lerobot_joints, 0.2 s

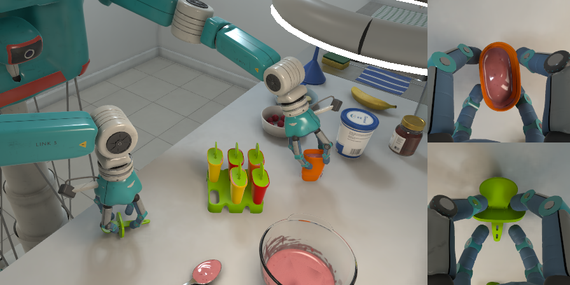R joints 78 26 -80 76 83 -79 -38, 492 -70 30, 0 0 -100, -24 97 0, 35, tips 0 -24 123, 25 0 123, 0 25 123, -25 0 123. L joints 72 30 -61 31 -115 52 8, 736 319 67, 53 3 -85, 84 -17 52, 47, tips 0 31 124, 30 0 124, 0 -30 124, -24 0 124. Torso joints 538. Camera 889 -396 602, -42 68 -60, 82 56 7
{"right_j1.pos": 77.8, "right_j2.pos": 25.6, "right_j3.pos": -80.5, "right_j4.pos": 75.7, "right_j5.pos": 83.0, "right_j6.pos": -78.8, "right_j7.pos": -38.2, "right_grip.pos": 28, "right_thumb_x.pos": 0.0, "right_thumb_y.pos": -24.1, "right_thumb_z.pos": 122.9, "right_index_x.pos": 24.8, "right_index_y.pos": 0.0, "right_index_z.pos": 122.8, "right_middle_x.pos": 0.0, "right_middle_y.pos": 24.8, "right_middle_z.pos": 122.8, "right_ring_x.pos": -24.8, "right_ring_y.pos": 0.0, "right_ring_z.pos": 122.8, "left_j1.pos": 71.8, "left_j2.pos": 30.4, "left_j3.pos": -60.7, "left_j4.pos": 31.5, "left_j5.pos": -114.6, "left_j6.pos": 52.4, "left_j7.pos": 8.4, "left_grip.pos": 37, "left_thumb_x.pos": 0.0, "left_thumb_y.pos": 30.5, "left_thumb_z.pos": 124.3, "left_index_x.pos": 30.1, "left_index_y.pos": 0.0, "left_index_z.pos": 124.3, "left_middle_x.pos": 0.0, "left_middle_y.pos": -29.6, "left_middle_z.pos": 124.2, "left_ring_x.pos": -23.5, "left_ring_y.pos": 0.0, "left_ring_z.pos": 124.3, "t1.pos": 537.7}

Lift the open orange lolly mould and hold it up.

{"right_j1.pos": 77.8, "right_j2.pos": 25.7, "right_j3.pos": -80.5, "right_j4.pos": 75.8, "right_j5.pos": 83.0, "right_j6.pos": -78.8, "right_j7.pos": -38.2, "right_grip.pos": 28, "right_thumb_x.pos": 0.0, "right_thumb_y.pos": -24.3, "right_thumb_z.pos": 123.0, "right_index_x.pos": 25.1, "right_index_y.pos": 0.0, "right_index_z.pos": 122.9, "right_middle_x.pos": 0.0, "right_middle_y.pos": 25.1, "right_middle_z.pos": 122.9, "right_ring_x.pos": -25.1, "right_ring_y.pos": 0.0, "right_ring_z.pos": 122.9, "left_j1.pos": 71.8, "left_j2.pos": 30.5, "left_j3.pos": -60.7, "left_j4.pos": 31.7, "left_j5.pos": -114.6, "left_j6.pos": 52.4, "left_j7.pos": 8.5, "left_grip.pos": 23, "left_thumb_x.pos": 0.0, "left_thumb_y.pos": 20.8, "left_thumb_z.pos": 120.2, "left_index_x.pos": 16.8, "left_index_y.pos": 0.0, "left_index_z.pos": 119.2, "left_middle_x.pos": 0.0, "left_middle_y.pos": -17.0, "left_middle_z.pos": 119.1, "left_ring_x.pos": -17.1, "left_ring_y.pos": 0.0, "left_ring_z.pos": 119.7, "t1.pos": 537.6}
